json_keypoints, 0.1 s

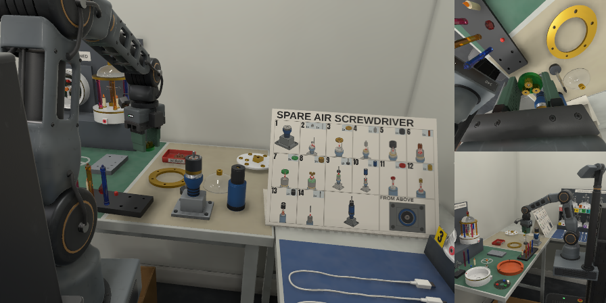R 442 -71 160, 1 1 -100, 84 -54 0, 41. Base. Camera -341 -247 447, 93 -5 -36, -4 -100 5
{"arm": {"points": [441.7, -72.1, 280.2, 417.0, -54.8, 160.2, 467.9, -87.7, 160.2]}, "base": [0.0, 0.0, 0.000]}

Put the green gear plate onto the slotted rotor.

{"arm": {"points": [417.5, -119.6, 304.2, 396.0, -111.4, 184.2, 438.5, -128.6, 184.2]}, "base": [-0.1, 0.0, 0.000]}
